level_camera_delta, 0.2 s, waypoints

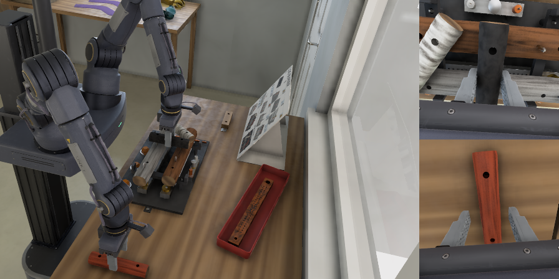R -167 871 632, 0 100 0, -21 0 -98, 56. L -68 787 1072, 0 100 0, -21 0 -98, 33. Base. Camera 910, 6 58 81, 100 -9 0

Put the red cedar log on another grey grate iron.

R501530500500500500500 L500508500500500500467 B500500500
